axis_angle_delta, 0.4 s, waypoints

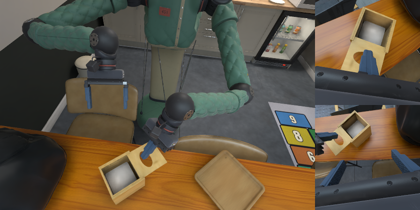R 812 -179 215, 58 10 -81, 16 -99 0, 110. L 931 -28 122, 46 -42 -78, -67 -74 0, 0. Camera 1163 4 669, -64 -2 -77, -12 99 7

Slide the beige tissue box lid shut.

right position: 0.1 -0.1 0.0
left position: -5.6 6.9 -0.6; rotation: 0.20 0.20 0.96 6.8
